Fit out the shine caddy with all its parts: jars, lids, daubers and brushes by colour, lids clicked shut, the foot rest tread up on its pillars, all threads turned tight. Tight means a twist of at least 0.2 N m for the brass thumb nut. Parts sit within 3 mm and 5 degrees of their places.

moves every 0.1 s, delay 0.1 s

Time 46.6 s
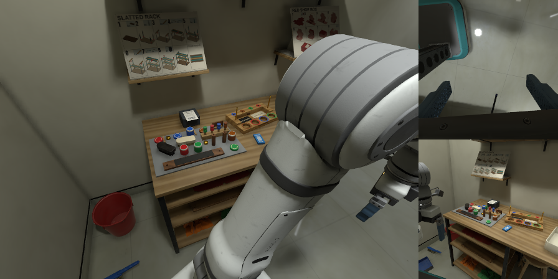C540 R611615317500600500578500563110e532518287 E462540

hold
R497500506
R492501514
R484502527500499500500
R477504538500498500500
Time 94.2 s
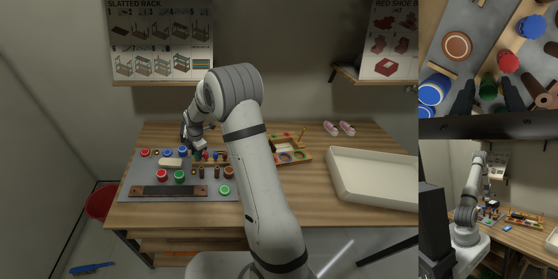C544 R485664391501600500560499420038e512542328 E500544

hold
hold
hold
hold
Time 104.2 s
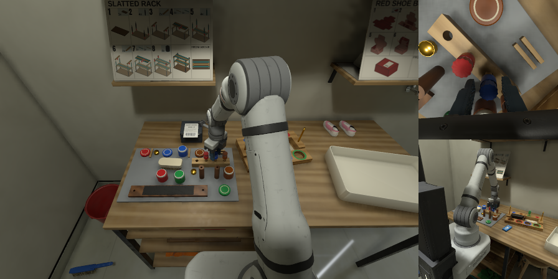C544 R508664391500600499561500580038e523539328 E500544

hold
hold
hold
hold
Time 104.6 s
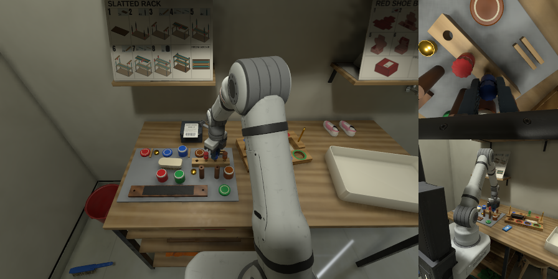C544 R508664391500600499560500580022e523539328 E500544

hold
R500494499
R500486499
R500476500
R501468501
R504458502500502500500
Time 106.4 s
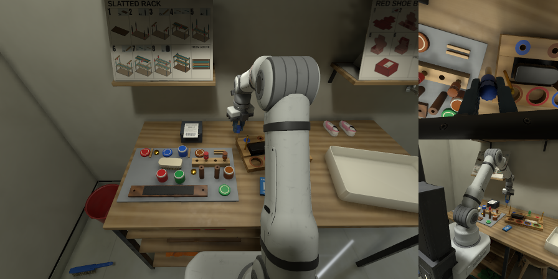C544 R535641413500600499594500535022e537540331 E500544

R531512525501518500500
R528516522500514500500
R521519517500510499500
R512517510
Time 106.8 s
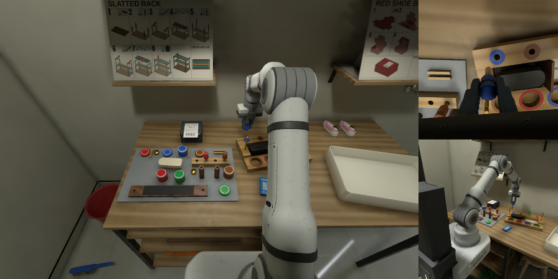C544 R547646423500600499599501511022e543548339 E500544

R505513504501502500500
hold
hold
R500500500
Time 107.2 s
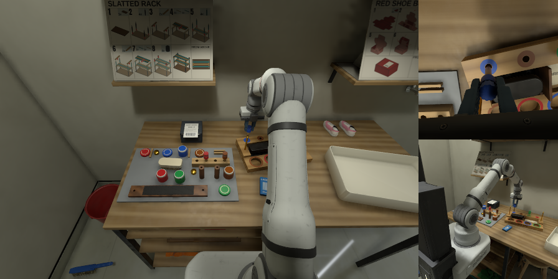C544 R551652425500600500600500507022e545553342 E500544

hold
R500500500
R500502500
R500508499
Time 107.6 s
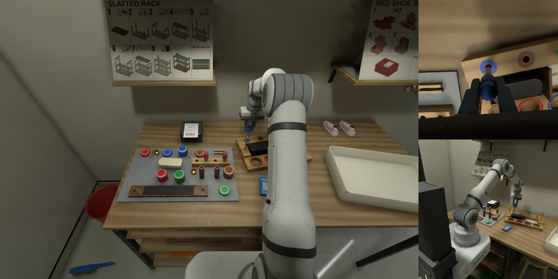C544 R551652425500600500600500507022e545553342 E500544

R501515499
R501518500
R500517500
R500515500
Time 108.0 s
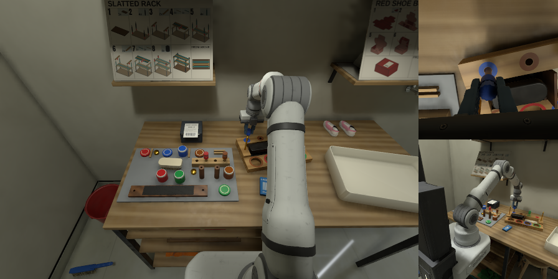C544 R551658425500600499600500507022e545555344 E500544

R500512500
R500510500
R500506500
hold
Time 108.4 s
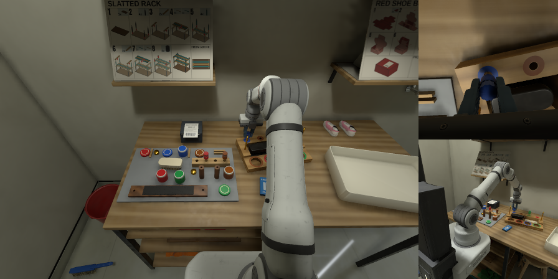C544 R551663425500600500600500507022e545557345 E500544

R500500499
hold
hold
hold
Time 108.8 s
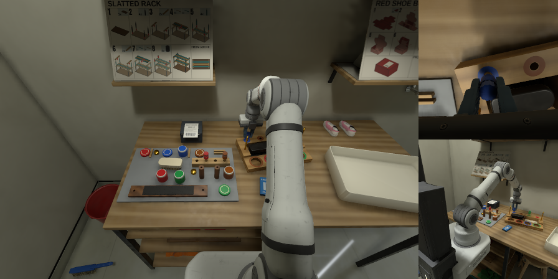C544 R551663425500600500600500507022e545557345 E500544

R500500500500500500511
hold
hold
hold
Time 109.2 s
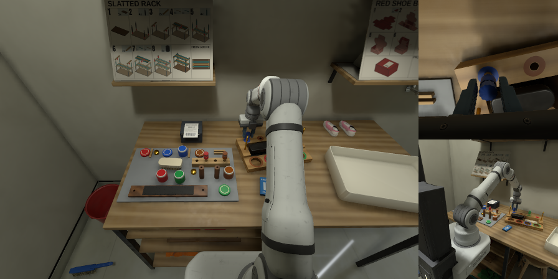C544 R551663425500600500600500507033e545557345 E500544

hold
hold
hold
hold
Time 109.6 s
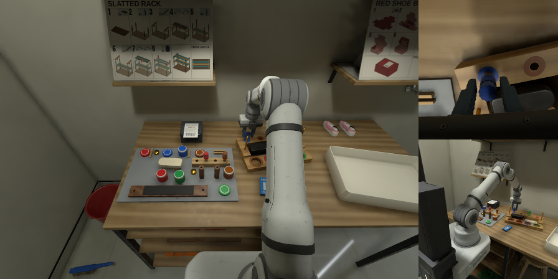C544 R551663425500600500600500507033e545557345 E500544

R500497500
R500485500
R499470499
R495458494
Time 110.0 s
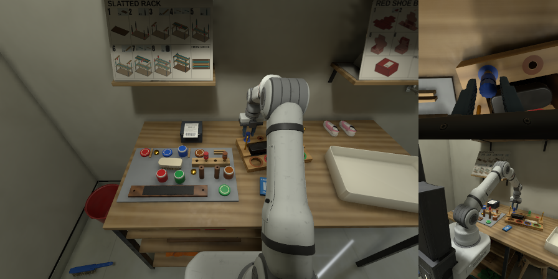C544 R551659425500600500600500507033e545556345 E500544

R489455488500499500505
R479462478499498500500
R471472470499497500500
R466484463500497500500
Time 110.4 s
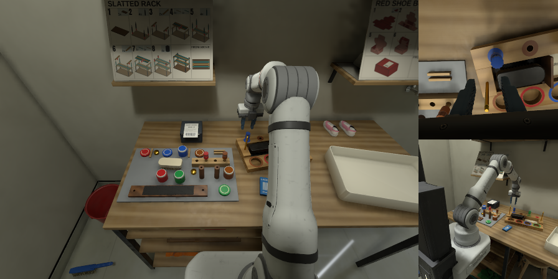C544 R545644419500600500600500508038e543546337 E500544

R465492461500496500500
R464499461500496500500
R464503462499496500500
R466510464499496500500
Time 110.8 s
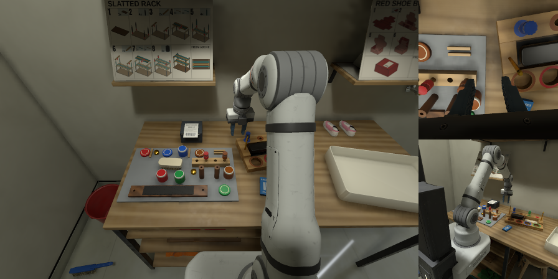C544 R531641404500600500599500514038e536535325 E500544

R470516468500497500500
R478522477500498500500
R486523485
R493521493
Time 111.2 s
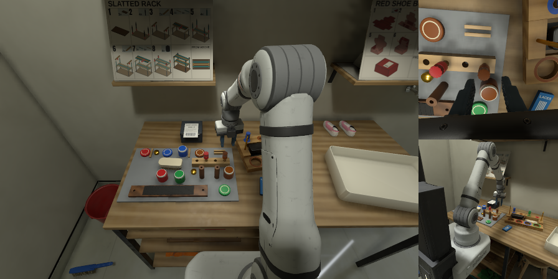C544 R520648392501600500598499517038e531531320 E500544

R497515497
R499508499
hold
hold
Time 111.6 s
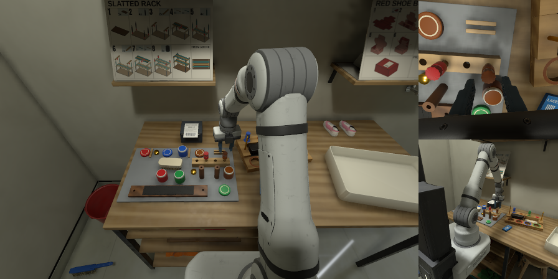C544 R519653391501600500598499518038e530533322 E500544

hold
R500509500
R500518500
R500523500
R500521501
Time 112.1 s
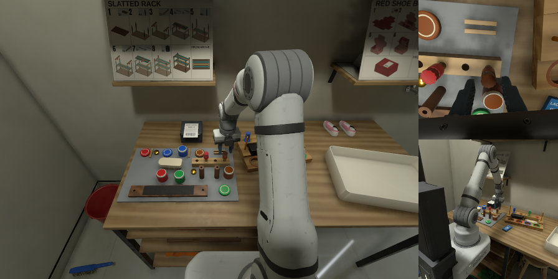C544 R519658391501600500598500518038e529535324 E500544

R500517499
R500512500
R500506500
hold
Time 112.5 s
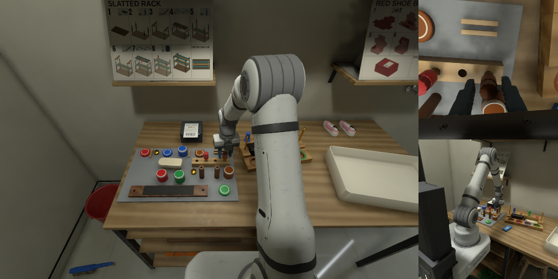C544 R519664391501600500598500518038e529538327 E500544

hold
R500499499500500500474
hold
hold
R500500500
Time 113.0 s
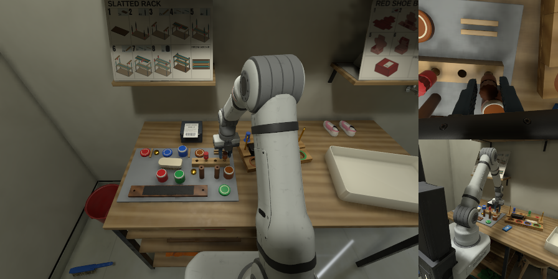C544 R519664391501600500598500518028e529538328 E500544

hold
hold
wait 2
R500494500
R500487500
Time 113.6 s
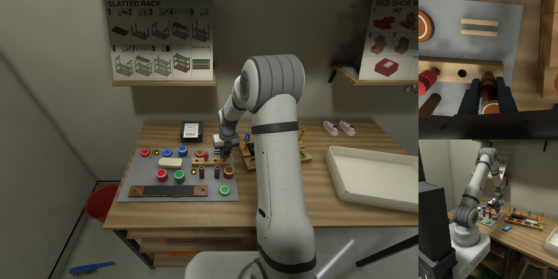C544 R519664391501600499598500518022e529538328 E500544

R500476500
R503470501
R516468507
R532472512500501500500
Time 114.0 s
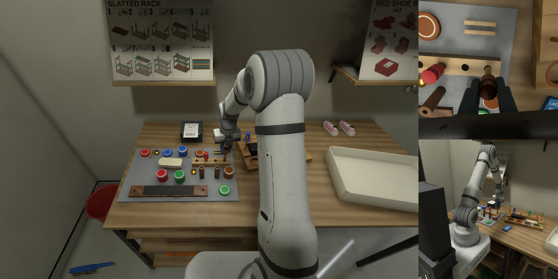C544 R520654391501600500598500518022e530534323 E500544

R546482512500503500500
R553491509500504500500
R556496507500504500500
R556497509500504500500
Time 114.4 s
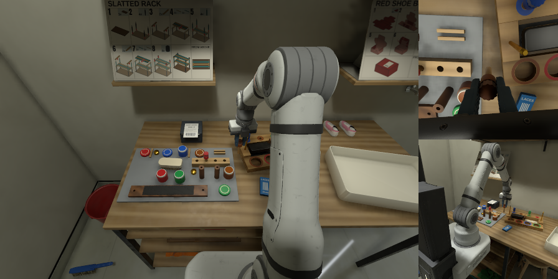C544 R538648396500600500599500514022e537533322 E500544

R552498518500505500500
R547498527500505499500
R539499538500504499500
R533498544500504499500
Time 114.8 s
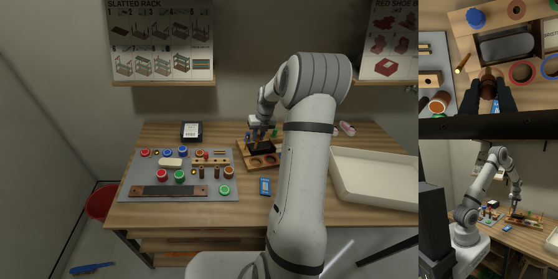C544 R558647404500600499600500507022e547536326 E500544

R525499547500504500500
R520501546500503500500
R514506539501502500500
R509511530501502500500
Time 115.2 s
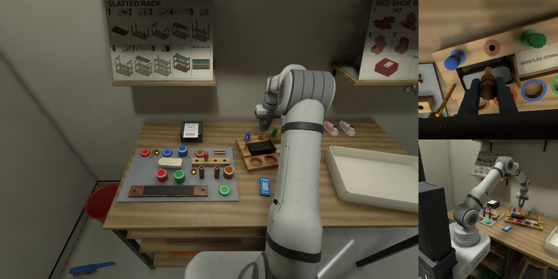C544 R568647423500600499600500503022e553549338 E500544

R504513517
R502512507
R501507502
R500502500
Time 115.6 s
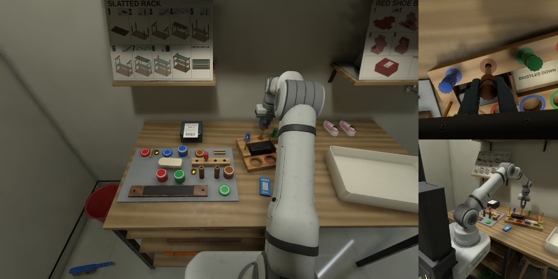C544 R570652429500600499600500501022e554558345 E500544

hold
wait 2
R500506499
R499512499
R500517500
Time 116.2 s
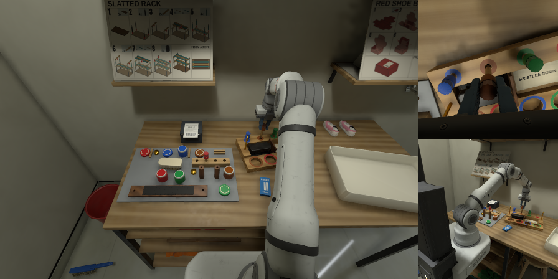C544 R570653429500600499600500501022e554558345 E500544

R500517500
R500516500
R500514500
R500511500
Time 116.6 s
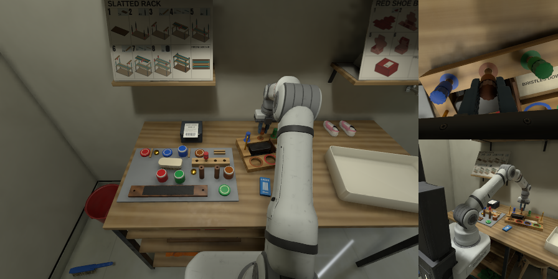C544 R570659429500600499600500501022e555561347 E500544

R500508500
hold
hold
hold
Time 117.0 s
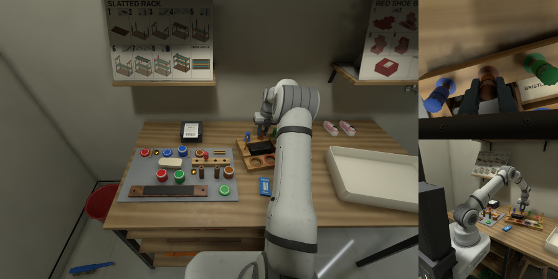C544 R570663429500600499600500501022e555563348 E500544

hold
R500500499
hold
R500500500500500500511
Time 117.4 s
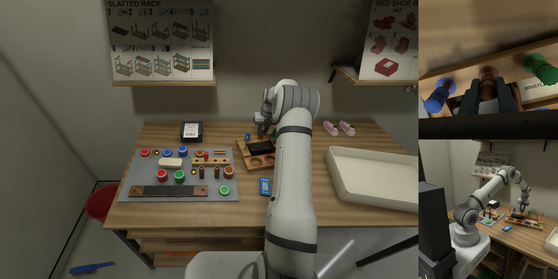C544 R570663429500600499600500501022e555563348 E500544

hold
hold
hold
hold
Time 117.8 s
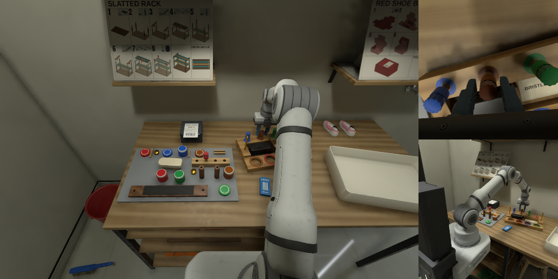C544 R570663429500600499600500501033e555563348 E500544

hold
hold
hold
hold
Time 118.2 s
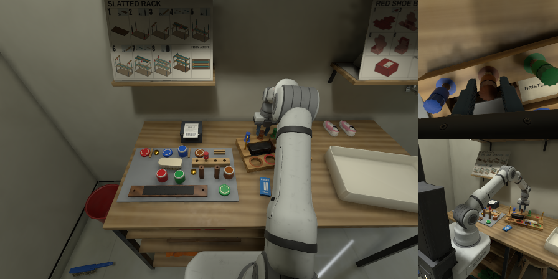C544 R570663429500600499600500501033e555563348 E500544

hold
hold
R500484499
R499468499
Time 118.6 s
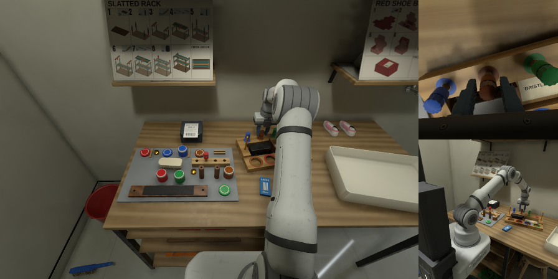C544 R570663429500600499600500501033e555563348 E500544

R492454495
R482454490500499500504
R467461483500497500500
R456473477500496500500
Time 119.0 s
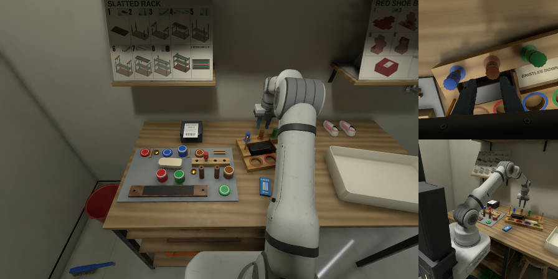C544 R566648427500600500600500501033e552554342 E500544

R449485474500495500500
R448493473500495500500
R447500472499494500500
R447503472499494500500
